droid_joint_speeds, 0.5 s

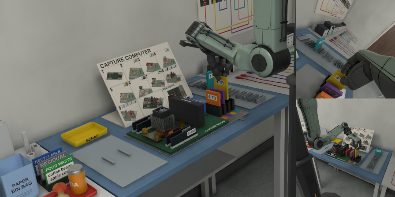R joints 6 -7 112 -43 -97 76, 428 -177 968, 0 -10 -100, 1 -100 10, 5, tips 20 44 148, 30 69 149, 8 68 149, -13 52 67. Torso joints 828. Base. Camera -603 1010 1493, 74 -57 -36, -64 -76 -11

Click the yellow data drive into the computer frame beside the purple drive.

[0.04, -0.03, -0.05, 0.06, 0.14, -0.02, 1.00, 0.000, 0.000, 0.000, 0.000, 0.000, 0.000, 0.000, 0.000, 0.000, 0.000, 0.000, 0.000, 0.000, 0.000, 0.000, 0.000]
